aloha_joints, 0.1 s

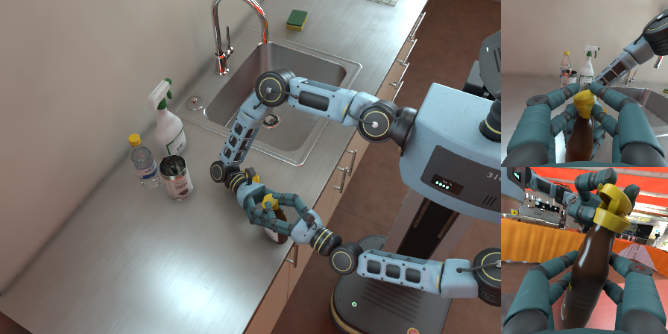R joints 37 94 -95 82 -161 -95 -70, 302 -397 89, 34 94 7, 91 -34 23, 27, tips 19 -13 128, 19 31 133, -19 21 130, -19 -22 131. L joints 80 -23 -110 60 -137 -26 -38, 316 -394 176, -22 -97 -1, -96 22 15, 12, tips 19 14 131, 19 -14 131, -19 -17 131, -19 15 132. Torso joints 749. Camera 824 -127 1138, -49 -32 -81, -49 87 -4
[1.393, -0.398, -1.924, 1.045, -2.388, -0.451, -0.665, 0.11, 0.019, 0.014, 0.131, 0.019, -0.014, 0.131, -0.019, -0.017, 0.131, -0.019, 0.015, 0.132, 0.639, 1.647, -1.652, 1.434, -2.816, -1.656, -1.216, 0.24, 0.019, -0.013, 0.128, 0.019, 0.031, 0.133, -0.019, 0.021, 0.130, -0.019, -0.022, 0.131, 0.749]

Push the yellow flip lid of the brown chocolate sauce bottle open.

[1.391, -0.413, -1.923, 1.028, -2.387, -0.451, -0.662, 0.11, 0.019, 0.014, 0.131, 0.019, -0.015, 0.131, -0.019, 0.015, 0.115, -0.019, -0.009, 0.121, 0.634, 1.632, -1.660, 1.418, -2.819, -1.654, -1.220, 0.11, 0.018, -0.002, 0.124, 0.019, -0.009, 0.117, -0.019, -0.007, 0.119, -0.019, 0.006, 0.119, 0.749]
